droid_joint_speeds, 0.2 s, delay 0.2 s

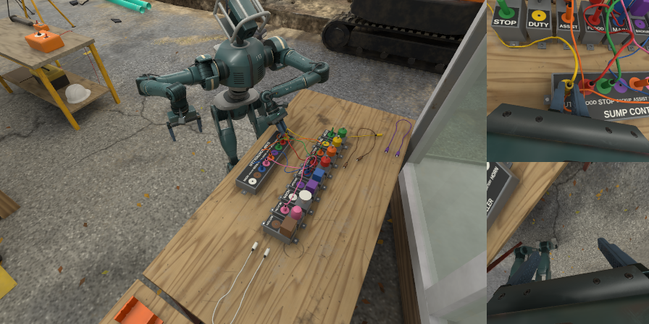R joints 134 75 -115 96 -77 107 -159, 398 -442 235, 0 0 -100, 0 -100 0, 110. L joints 92 14 -103 114 52 -98 118, 451 36 77, 62 21 -76, 30 -95 -2, 13. Torso joints 374. Base. Camera 1296 -569 988, -62 27 -74, 44 90 -4

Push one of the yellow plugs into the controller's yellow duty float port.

[-0.01, -0.02, -0.01, -0.02, 0.00, -0.01, -0.01, 0.00, -0.06, -0.01, -0.05, -0.04, -0.07, 0.04, 0.01, 1.00, -0.001, 0.000, 0.000, 0.00]
